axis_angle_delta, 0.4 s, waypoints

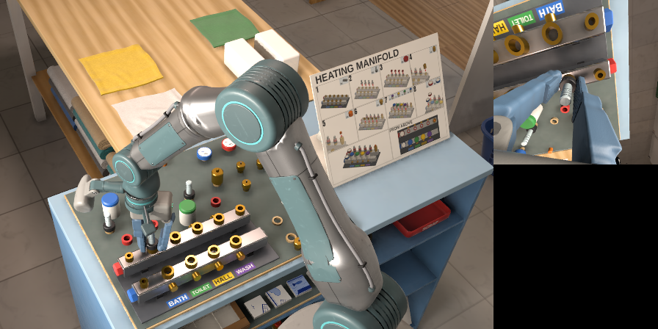R 477 201 79, -1 1 -100, 53 85 0, 25. Base. Camera -330 502 1172, 59 -40 -70, -52 -85 5

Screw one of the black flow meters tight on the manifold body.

position: 0.6 -1.1 -0.1; rotation: -0.02 0.00 -1.00 48.4; gripper: 1.8
base: 0.0 0.0 0.0
